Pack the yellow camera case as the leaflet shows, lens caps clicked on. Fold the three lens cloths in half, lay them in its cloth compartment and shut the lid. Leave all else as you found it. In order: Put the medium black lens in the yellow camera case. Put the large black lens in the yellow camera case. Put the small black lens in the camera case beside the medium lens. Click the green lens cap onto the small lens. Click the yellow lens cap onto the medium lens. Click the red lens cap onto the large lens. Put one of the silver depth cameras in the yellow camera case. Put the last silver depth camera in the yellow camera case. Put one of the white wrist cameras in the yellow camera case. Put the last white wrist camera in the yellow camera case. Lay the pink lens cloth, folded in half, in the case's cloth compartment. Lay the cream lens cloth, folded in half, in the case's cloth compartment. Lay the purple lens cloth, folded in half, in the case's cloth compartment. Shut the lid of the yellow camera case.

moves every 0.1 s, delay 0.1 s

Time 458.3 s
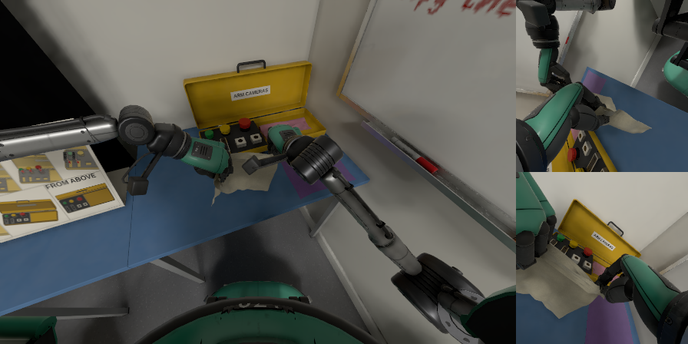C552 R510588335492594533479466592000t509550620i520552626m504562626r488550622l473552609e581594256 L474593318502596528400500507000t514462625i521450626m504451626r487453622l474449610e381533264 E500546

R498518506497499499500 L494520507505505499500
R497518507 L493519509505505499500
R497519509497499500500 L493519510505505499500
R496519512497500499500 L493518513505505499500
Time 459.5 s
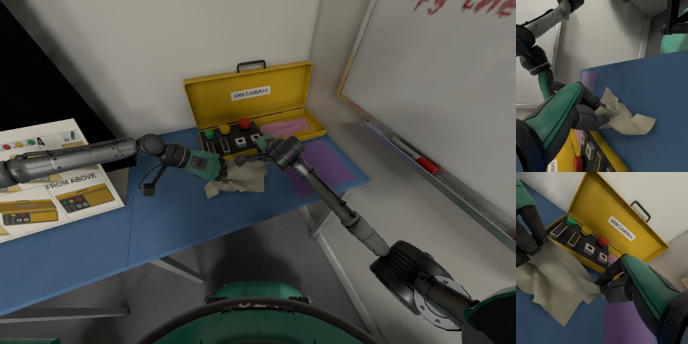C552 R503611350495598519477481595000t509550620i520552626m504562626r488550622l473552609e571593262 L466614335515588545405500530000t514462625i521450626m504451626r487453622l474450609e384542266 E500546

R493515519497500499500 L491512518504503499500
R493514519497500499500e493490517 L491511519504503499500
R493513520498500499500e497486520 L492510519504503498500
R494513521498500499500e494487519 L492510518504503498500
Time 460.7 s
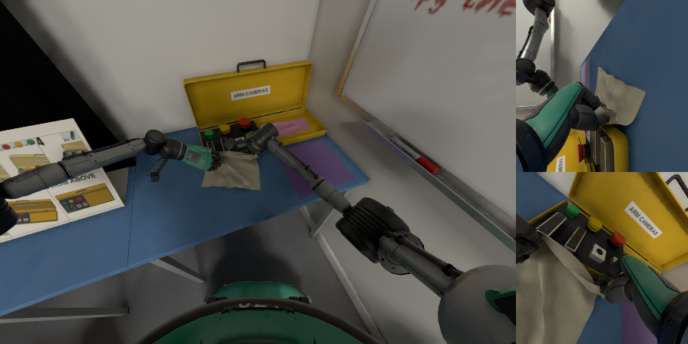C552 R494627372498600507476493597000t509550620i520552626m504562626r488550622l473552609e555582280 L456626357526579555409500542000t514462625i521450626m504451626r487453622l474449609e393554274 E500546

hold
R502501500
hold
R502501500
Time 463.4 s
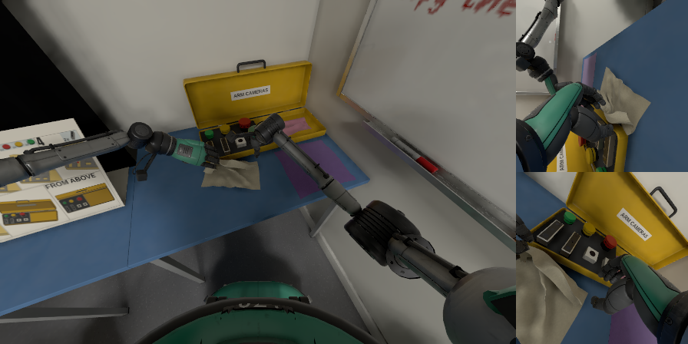C552 R497615368498600507476493597042t515518624i521575625m504575625r487576622l472577610e561583279 L451614351513585551403500525042t515482624i521425626m504424626r487424621l473422609e385543267 E500546

R503489494499501500500e511494505 L496489494495488500500
R503493493499502500500e510496503 L497493495493486500500
R502496491499502500500e507499500 L498495496493484499500
R502497491499502500500 L499496496493483499500
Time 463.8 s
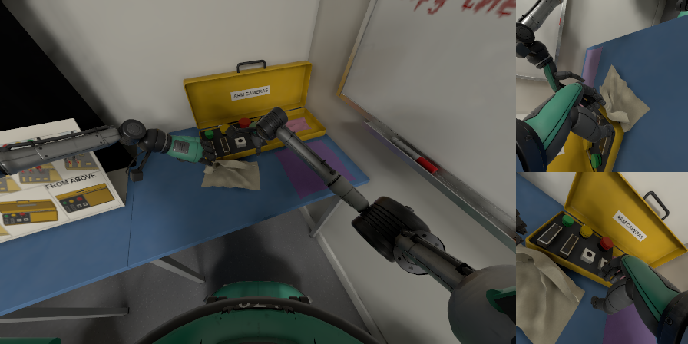C552 R498611366498600506477493597042t515518624i521575625m504575625r487576622l472577609e564582280 L449611349506588546400501510042t515482624i521425626m504424626r487424621l473422609e383540265 E500546

R503499490499502499500 L499497496493483499500
R503499491499502499500 L499497497493484499500
R502498491499502500500 L499498497493484499500
R502498491499502500500 L498498497493483499500
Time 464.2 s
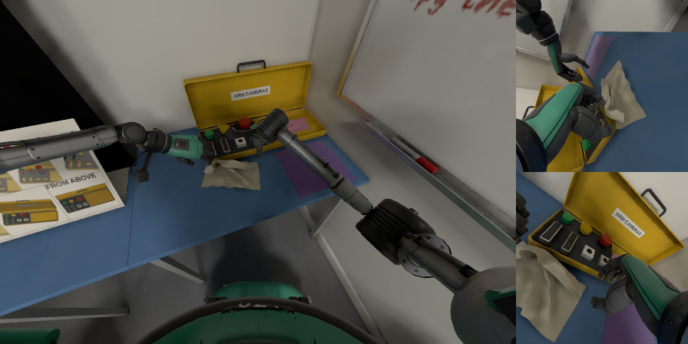C552 R499610362499600505480495598042t515518624i521575625m504575625r487576622l472577609e566582279 L449610347497593537401503486042t515482624i521425626m504424626r487424621l473422609e382538264 E500546

R503498491499502500500 L498498496492483499500
R503499491499502500500 L498498496492483499500
R502498491499502500500 L499497497493483499500
R502499491499502500500t500497500i500502500m500503500r500502500l500503500 L499498498493483499500t500502500i500498500m500498500r500498500l500498500e500494501
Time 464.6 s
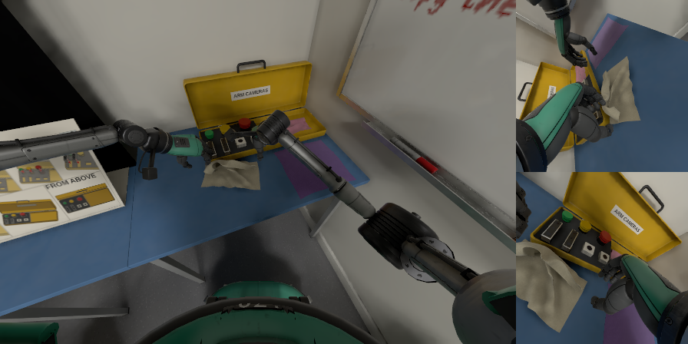C552 R500610358499600504483496598042t515518624i521575625m504575625r487576622l472577609e567584277 L448609345492596526407502462042t515482624i521425626m504424626r487424621l473422609e381536264 E500546

R501500491499502500500i500503500r500503500l500504500 L499500498494483498500t500503500i500497500m500497500r500496500l500497500
R501501491499502499500t500497500m500503500 L500501499496483496500t500503500i500497500
R500501491498503499500 L500502499497483496500
R500502491498503500500 L501501499497483496500
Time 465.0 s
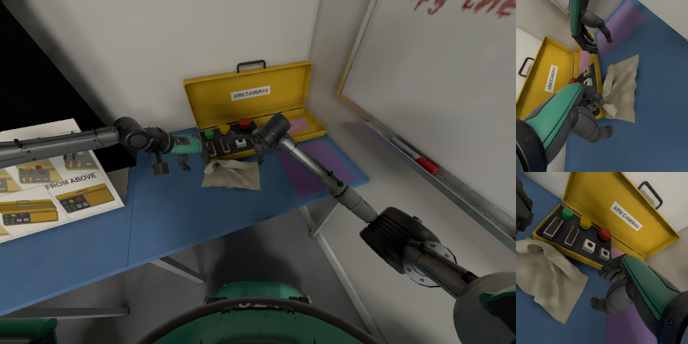C552 R501610354499600503486497599047t515516624i521578625m504578626r487579622l472581610e568585276 L448609344490598515419501441047t515484624i521422626m504422626r487421621l473420609e381534264 E500546

R500502491498503500500 L501502499496483495500
R500502492499503500500 L501502499496483495500
R500502492499503500500 L500502499497483496500
R500503491498503500500 L500501499497483496500
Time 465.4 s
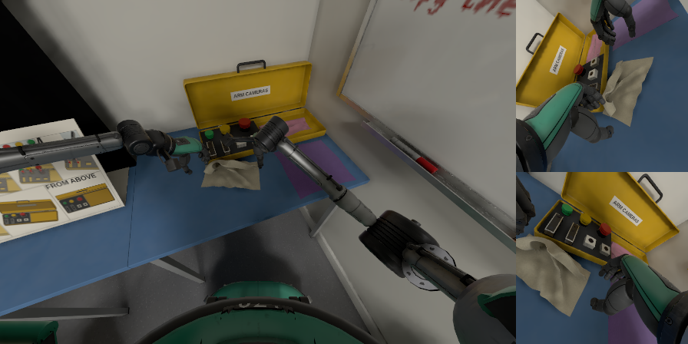C552 R501610351500600501491499600048t515515624i521578625m504579626r487579622l472581610e567586274 L448610343494600507436502423048t515485624i521422626m504421626r487421621l473419609e381535263 E500546

R500502491498503500500 L500502499497483495500
R499502492 L501502500497485495500
R500501495499501500500 L501501500498491497500
hold
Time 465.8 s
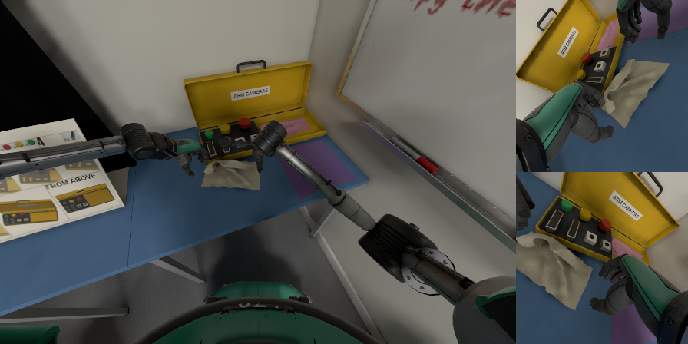C552 R501612347500600499494501600048t515515624i521578625m504579626r487579622l472581610e567587273 L448611343500600502456502410048t515485624i521422626m504421626r487421621l473419609e381537263 E500546

L500500499500499500500
L500500499
hold
L500500500t500496500i500503500m500504500r500502500l500503500
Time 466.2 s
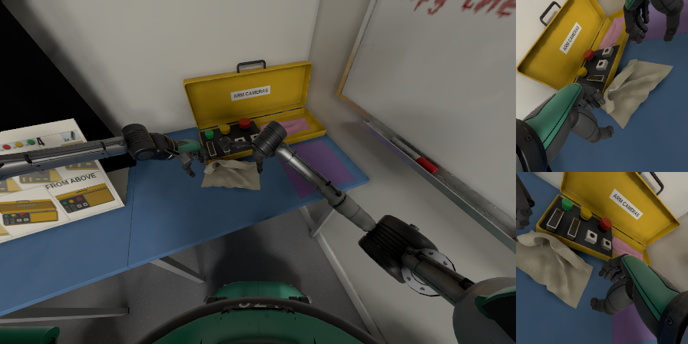C552 R501612346500600498495502600048t515515624i521578625m504579626r487579622l472581610e567588273 L449611342501600501460502409048t515485624i521422626m504421626r487421621l473419609e381537263 E500546

L500505499504500499500t500491500i500509500m500509500r500508500l500508500
L500509497508499497500t500487500i500513500m500513500r500512500l500512500
L501511496509498496500t500489500i500513500m500513500r500512500l500512500
L501511496510498496500t500490500i500506500m500506500r500511500l500510500
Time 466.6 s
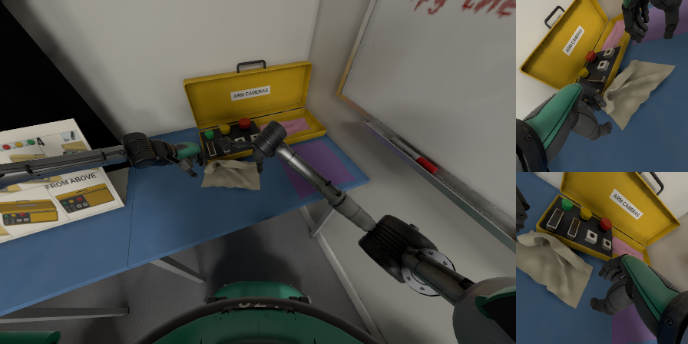C552 R501612346500600498495502600048t515515624i521578625m504579626r487579622l472581610e567587273 L449614342503600508461509409028t515475624i521432626m504432626r487430621l473429609e380539261 E500546

L501512497510498496500t500497500i500506499m500506499r500504500l500505500
L501512496510498496500t500497500i500503500r500504500l500503500
L501511496510498495500t500500499i500502499m500502499
L501511497509498496500t501492498i500505499m500502499
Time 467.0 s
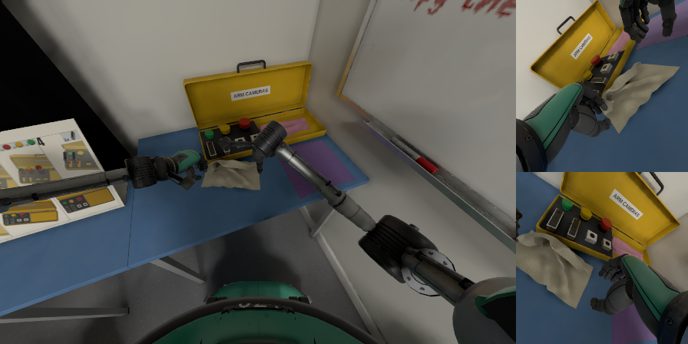C552 R501612346500600498495502600048t515515624i521578625m504579626r487579622l472581610e567587273 L449619341508597522464524410015t515469624i521439625m504439625r487437621l473436609e379543257 E500546

L502512499506499497500t500499500i500501500m501500500e501508499
L502512502t500492498i500504499m500502500e503506504
R500500500 L502511504t501488496i500507498m500504499
L502511503t500501500i500499500m500499500
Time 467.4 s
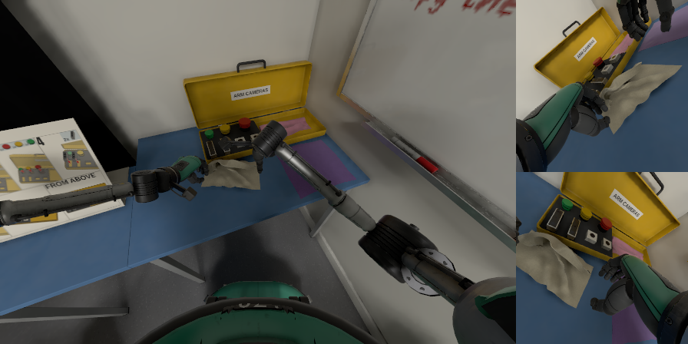C552 R501611346500600498495502600048t515515624i521578625m504579626r487579622l472581610e567587273 L450624341511595529466531411004t516461622i521444624m504441625r487438621l473437609e380547256 E500546

L502511503t499506502i500496501
L502511503t499509503m500497501
L501511503
L502510504t500504501i500497501m500498501r500498500l500498500
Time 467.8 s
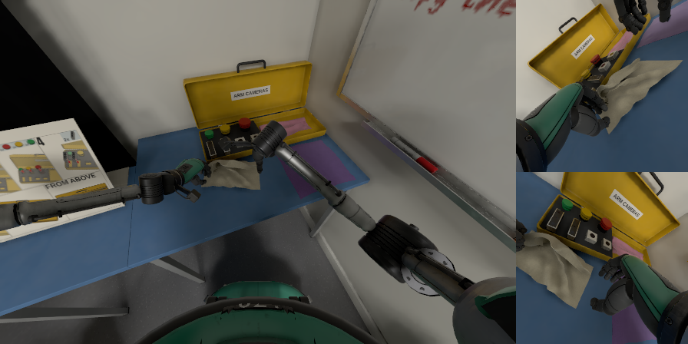C552 R501612346500600498495502600048t515515624i521578625m504579626r487579622l472581610e567587273 L451629343511595529466531411012t515466624i521440625m504439625r487438621l473437609e382551258 E500546

L501507504498500501500m500498500
L502503504496500502500t500503500i500497500m500497500r500497500l500497500
L502500504495500503500t500503500i500497500m500497500r500497500l499497500
L502499505494500503500t500502500i500498500m500499500r500499500l499498500
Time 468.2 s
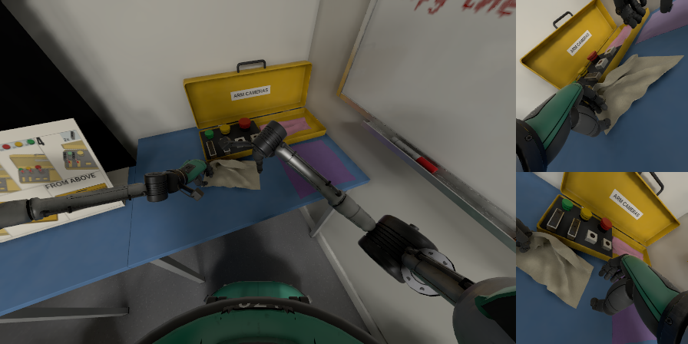C552 R501612346500600498495502600048t515515624i521578625m504579626r487579622l472581610e567587273 L451631344510596525465527410018t515470624i521437625m504436625r487436621l473434609e383551260 E500546

L502500505494500502500t500504500i500496500m500496500r500496500l500496500
L502500504494500502500t500502500i500498500m500498500r500498500l500498500
L502500504495500502500t500505500i500495500m500495500r500495500l500495500
L502499504495500503500t500502500i500498500m500498500r500498500l500499500
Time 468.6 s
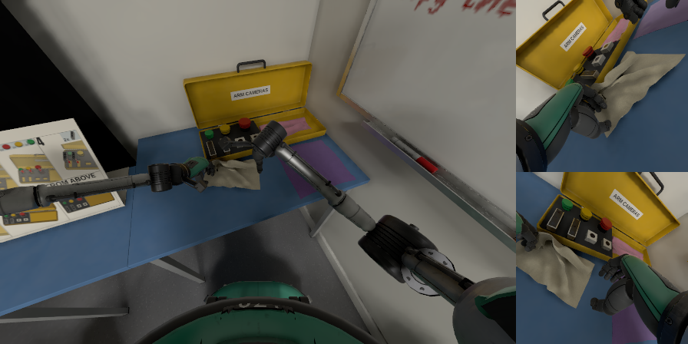C552 R501612346500600498495502600048t515515624i521578625m504579626r487579622l472581610e567587273 L452631346507598517465518408024t515473624i521434625m504433625r487433621l473431609e385548265 E500546

L501500504494500503500t500506500i500495500m500495500r500495500l500495500
L502500504494500502500t500502500i500498500m500498500r500499500l500499500
L502501504494500502500t500506500i500494500m500495500r500495500l500494500e507491513
L502500505495500502500t500502500i500498500m500498500r500498500l500498500
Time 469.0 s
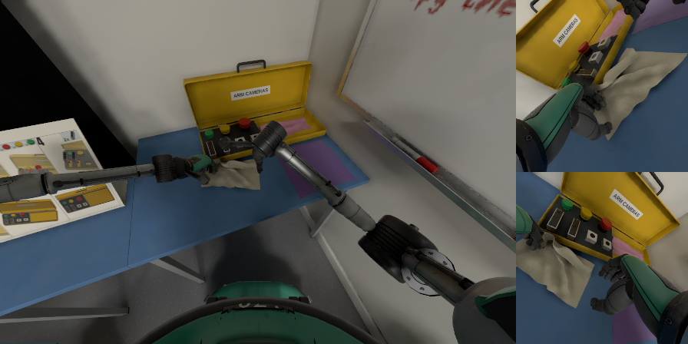C552 R501612346500600498495502600048t515515624i521578625m504579626r487579622l472581610e567587273 L453632347504600509465510407033t515477624i521429626m504429625r487429621l473427609e387546270 E500546

L501499505495500503500t500506500i500494500m500494500r500494500l500494500
L501500504495500502500
L501500502497500501500
L501499501
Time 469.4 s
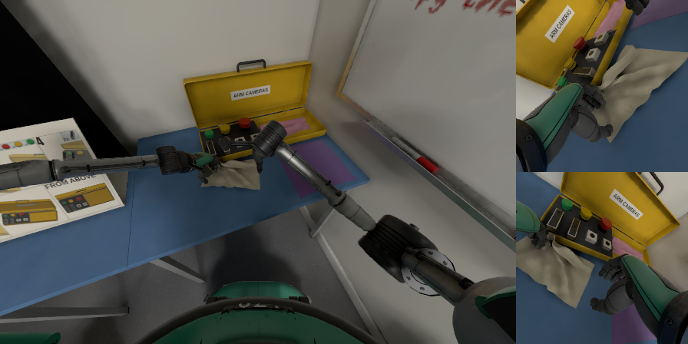C552 R501611346500600498495502600048t515515624i521578625m504579626r487579622l472581610e567587273 L453632349501600502464502407044t514483624i521423626m504423625r487423621l473421609e390543274 E500546

hold
hold
hold
L500502500
L500503500
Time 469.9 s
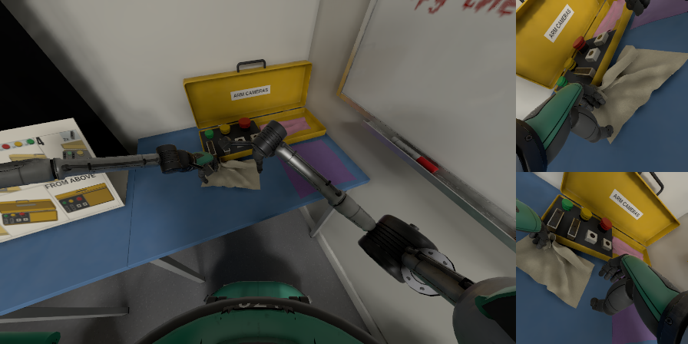C552 R501611346500600498495502600048t515515624i521578625m504579626r487579622l472581610e567587273 L453632349501600502464502407046t514483624i521423626m504423625r487423621l473421609e390543275 E500546

L500504500
L500504500499500500500
L500504500
L500504500t501500500
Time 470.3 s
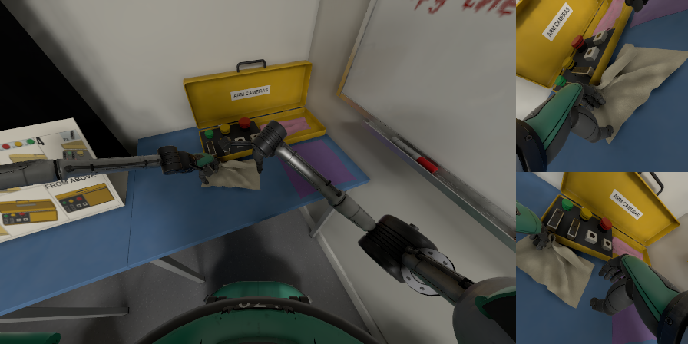C552 R501611346500600498495502600048t515515624i521578625m504579626r487579622l472581610e567587273 L453633349501600501464501407046t514484624i521423626m504423625r487423621l473421609e391543275 E500546

hold
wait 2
L500504499t501495500i500505500m500505500r500505500l500504500
hold
Li500505500m500505500r500505500l500504500
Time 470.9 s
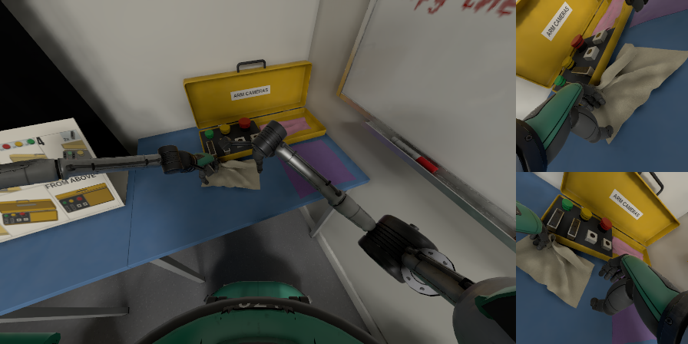C552 R501611346500600498495502600048t515515624i521578625m504579626r487579622l472581610e567588273 L453633349501600501464501407045t514484624i521423626m504424625r487424621l473421609e391543276 E500546

L499504499t501495500i500506500m500505500r500505500l500504500
Li500506500m500505500r500505500l500504500
Li500504500m500505500r500505500l500504500
Lt501494500i500502499m500505500r500505500l500505500
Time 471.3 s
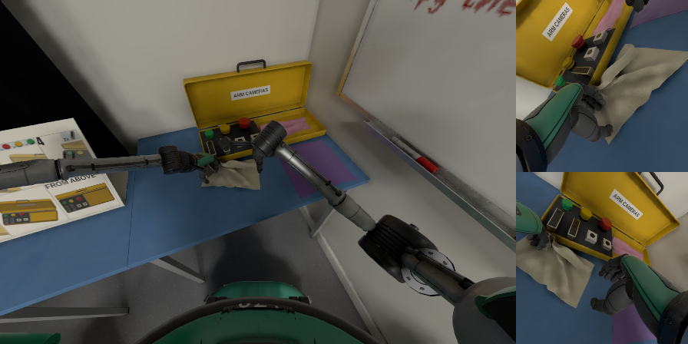C552 R501611346500600498495502600048t515515624i521578625m504579626r487579622l472581610e567587273 L453633349501600501464501407039t514481625i521425626m504431625r487431621l473427609e391543276 E500546

Lm500505500r500505500l500505500
Lt501497500m500505500r500505500l500505500
Lt501500500m500505500r500505500l500505500
Lm500505500r500505500l500505500
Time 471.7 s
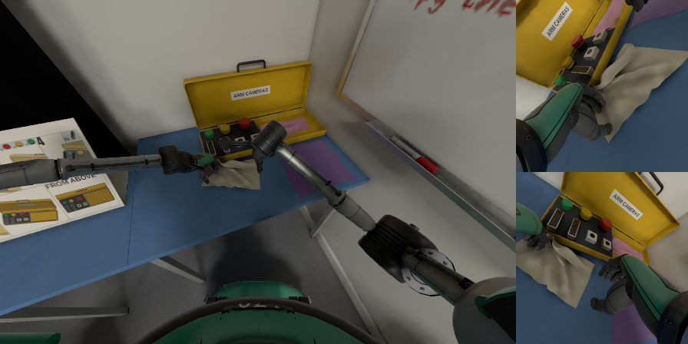C552 R501611346500600498495502600048t515515624i521578625m504579626r487579622l472581610e567588273 L453633349501600501464501407032t514479625i521427625m504437625r487437621l473433609e391543276 E500546

Lm500505500r500505500l500505500
Lm500505500r500505500l500505500
Lm500506500r500505500l500505500
Lt501488498i500504499m500503498r500496500l500498500
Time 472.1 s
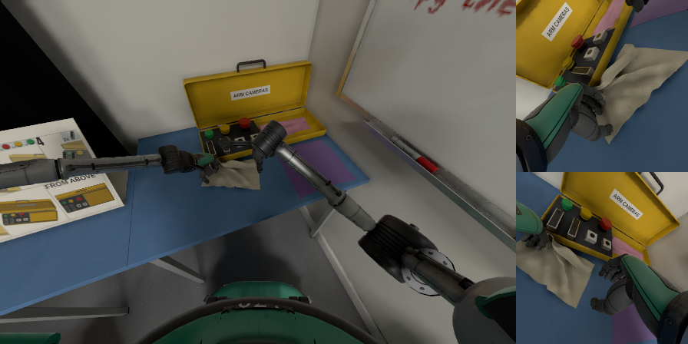C552 R501611346500600498495502600048t515515624i521578625m504579626r487579622l472581610e567587273 L453633349501600501464501407033t515481625i521427625m504441626r487443622l473439609e391543276 E500546

Lt502479496i500508499m500505498r500495500l500497500
Lt502474493i500512498m500506497r500496500l500497500
Lt502476493i500510498m500505498l499500500
Lt501485495i500509498m500505498r500503500l500503500
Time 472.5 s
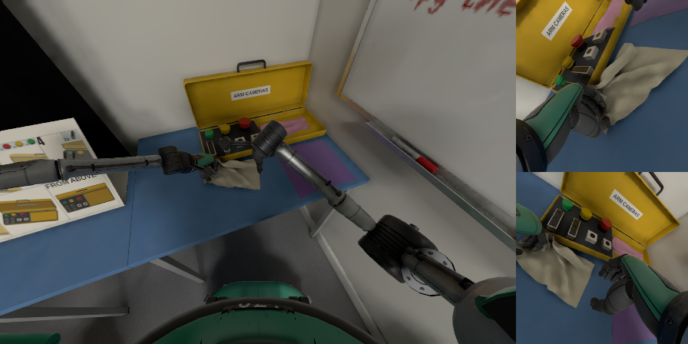C552 R501611346500600498495502600048t515515624i521578625m504579626r487579622l472581610e567588273 L453633349501600501464501407005t516461621i521434624m504446624r487440622l473437609e391543276 E500546

Lm501505499r500504500l500504500
Li500506499l500504500
Lt500495499i500506499m501506499r500503500l500503500
Lt500494498r500503500l500503500
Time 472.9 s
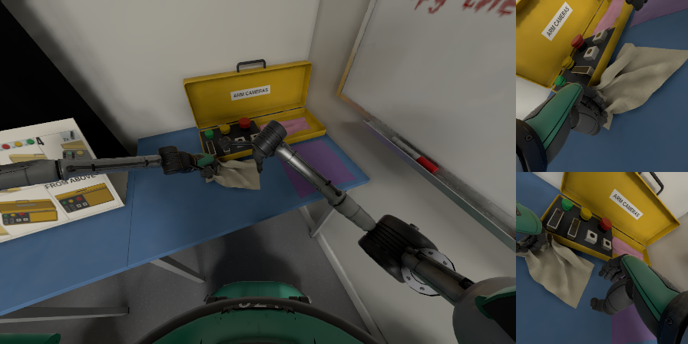C552 R501611346500600498495502600048t515515624i521578625m504579626r487579622l472581610e567587273 L453633349501600501464501407000t517455619i521440623m505447624r487444622l473442609e391544276 E500546

Lt500493498i499505499m500507498
Lt500492498i499506499m500508498r500503500l500503500
hold
L499501498t500491497i500507498m500508497r500502500l500502500
L499498497t500490496i500508498m501509497r500502500l500503500
L500494496t501489496r500502500
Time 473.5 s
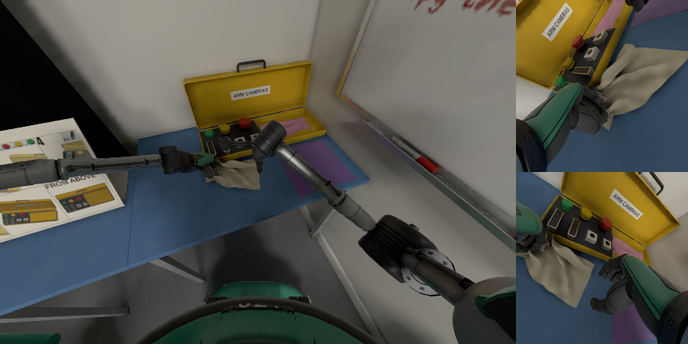C552 R501611346500600498495502600048t515515624i521578625m504579626r487579622l472581610e567587273 L453633349501600501464501407000t517455620i521441624m504449625r487448622l473446609e391543276 E500546

L500491497i500508497m501509497r500502500
L500489498t500488495i499509497r500502500l500502500
L500489498m500509496r500502500
L501489497t500488495
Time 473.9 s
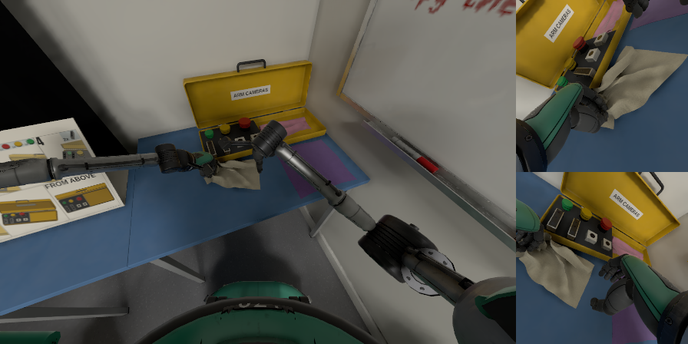C552 R501611346500600498495502600048t515515624i521578625m504579626r487579622l472581610e567587273 L453630348500600501464501407000t517455621i521441625m505451626r487450622l473448610e390542274 E500546

L500490497l500501500
L500492498i500510497r500501500
L500496499i500510496
Lt501487494l500501500
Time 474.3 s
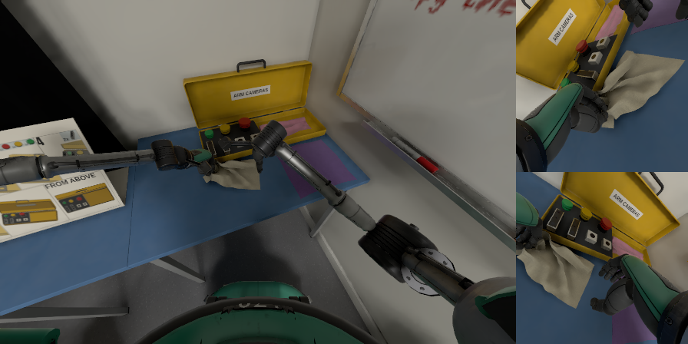C552 R501611346500600498495502600048t515515624i521578625m504579626r487579622l472581610e567587273 L453626347501600501464501407000t517455621i520441625m504452626r487452622l473450610e388540273 E500546

Lr500501500
hold
hold
R496506500500501500500t500501500i500499500m500499499r500499500l500499500 L499498499498502497500i499511496
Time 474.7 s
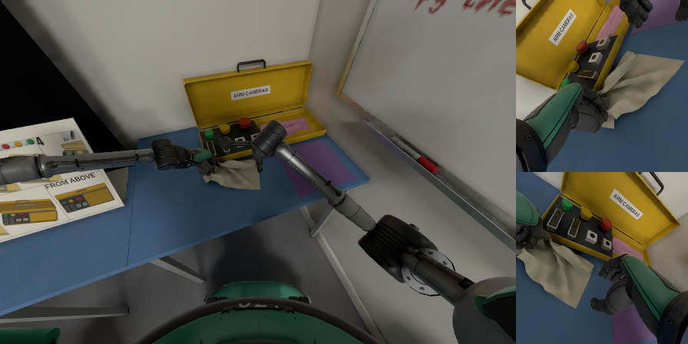C552 R501611346500600498495502600048t515515624i521578625m504579626r487579622l472581610e567587273 L453626347501600501464501407000t517454621i521441625m504452626r487453622l473451610e388540273 E500546

R493513500500502500500 L497497499496504493500e497491498
R491517499500503500500m500499500 L495496500495504490500
R491517499 L496496501495504490500
R493517500 L497497500495504490500
